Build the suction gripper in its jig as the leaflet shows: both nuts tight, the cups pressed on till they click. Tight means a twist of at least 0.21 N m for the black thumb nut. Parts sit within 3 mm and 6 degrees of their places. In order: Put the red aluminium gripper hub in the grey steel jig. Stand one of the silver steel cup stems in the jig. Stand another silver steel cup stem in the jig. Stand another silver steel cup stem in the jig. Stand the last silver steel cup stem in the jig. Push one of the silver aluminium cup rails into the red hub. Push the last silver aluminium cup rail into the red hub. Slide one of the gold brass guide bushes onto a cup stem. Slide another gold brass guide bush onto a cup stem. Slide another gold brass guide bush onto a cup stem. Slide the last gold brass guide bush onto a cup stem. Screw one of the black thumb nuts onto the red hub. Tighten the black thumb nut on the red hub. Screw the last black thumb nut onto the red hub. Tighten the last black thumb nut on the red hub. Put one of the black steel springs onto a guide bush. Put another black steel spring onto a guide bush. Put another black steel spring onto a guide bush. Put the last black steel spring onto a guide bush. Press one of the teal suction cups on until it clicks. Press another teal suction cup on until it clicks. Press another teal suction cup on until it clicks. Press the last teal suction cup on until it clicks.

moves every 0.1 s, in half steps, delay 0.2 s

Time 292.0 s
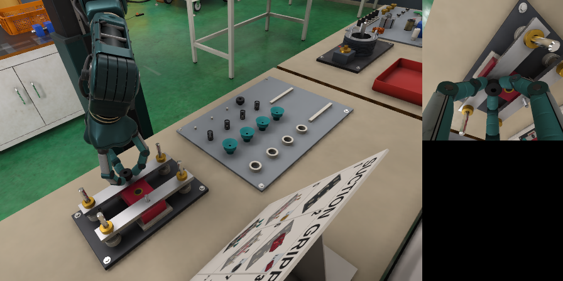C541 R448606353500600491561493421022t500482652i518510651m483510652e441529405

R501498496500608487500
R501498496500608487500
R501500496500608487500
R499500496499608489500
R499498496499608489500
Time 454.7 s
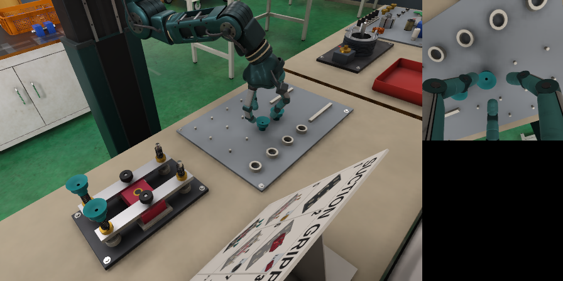C541 R529607405500600500402500522050t500467652i529516652m471517652e456554443

hold
R500500500
hold
hold
R497508501
R497518503
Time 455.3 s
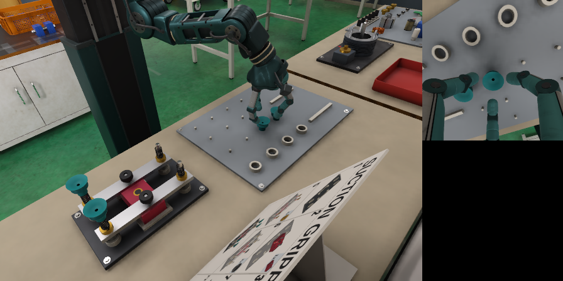C541 R530608406500600500402500522050t500467652i529516652m471517652e456553443

R497526501
R500528500
R500522500
R500512500
hold
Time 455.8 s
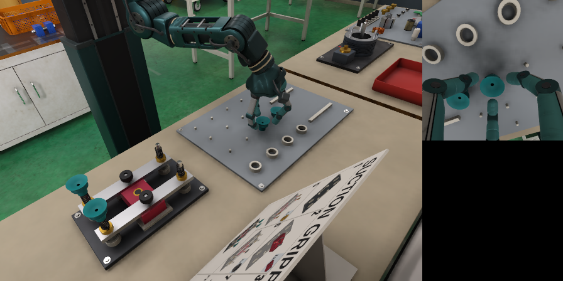C541 R530614406500600500402500522050t500467652i529516652m471517652e456554443

R500502500
hold
hold
Rt500501500i498499500m502499500
Rt500507500i493496500m507496500
Rt500511500i490494500m510494500
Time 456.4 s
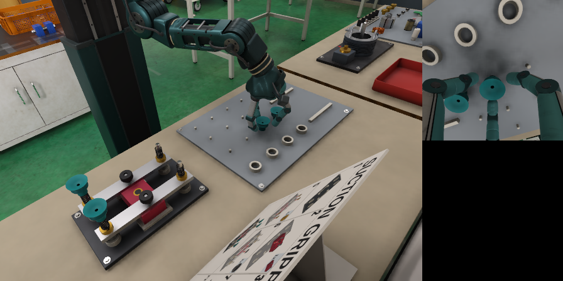C541 R530615406500600500402500522049t500467652i528516652m471517652e456554443

Rt500511500i490494500m510494500
Rt500500501i498499499m502499499
Rt500501498i495497497m505497497
R500498500t500502498
R500490500t500506498i494496498m506496498
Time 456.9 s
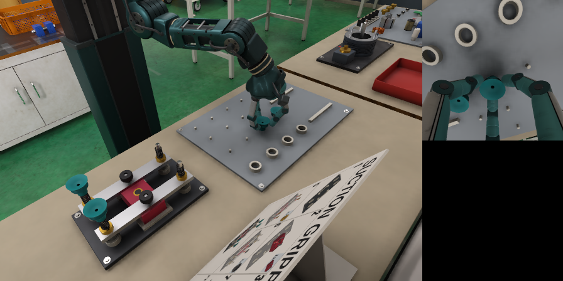C541 R530615406500600500402500522034t500474652i521512652m478512652e456554443

R496480499t500505499
R485470487
R471462472
R454462453
R440464440
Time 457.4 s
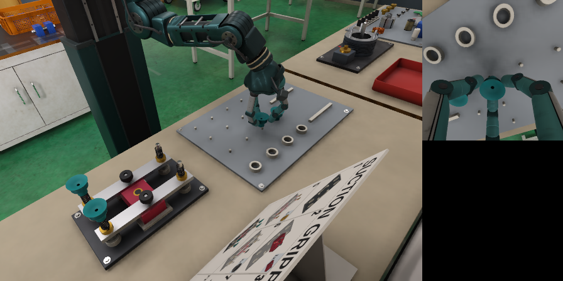C541 R527609403501600500402501522032t500475652i521512652m479512652e454554443

R435466434
R434466432
R432468431
R432470431
R432470431499502502500
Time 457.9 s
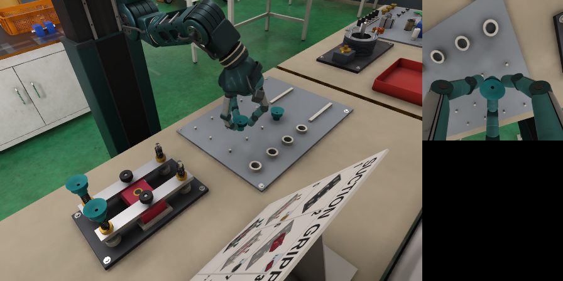C541 R509599385501600500402501522031t500475652i520512652m480512652e450554439

R432470431
R432470431
R433470434
R438474440
R445478444
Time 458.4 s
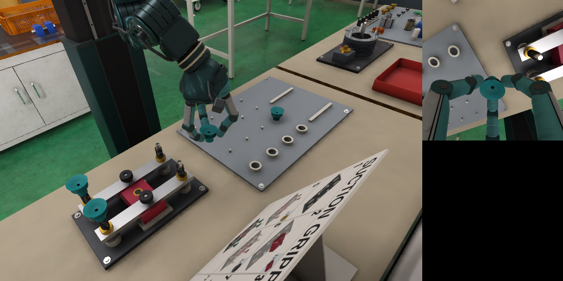C541 R490591366501600500403501523031t500475652i520512652m480512652e449552429

R454484453
R465488465i496496499m504497499
R478496478i496496499m504497499
R488500485i496496498m504496498
R494502494i496496498m504496498
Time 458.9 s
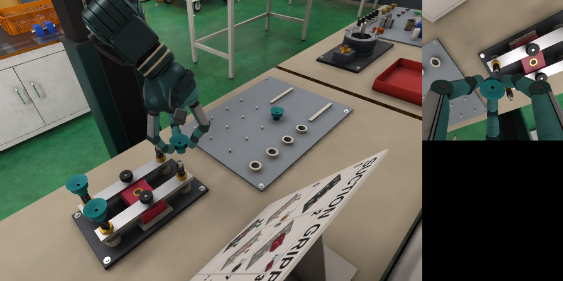C541 R479587355501600500403500523031t500475652i520512653m480512652e447549420

Ri496496498m504496498
Ri496496498m504496498
Ri496496498m504496498
Ri496496498m503496498
R502510501i496496498m503496498
R502520501t500505498i496496498m503496498
R502520501i496496498m503496498
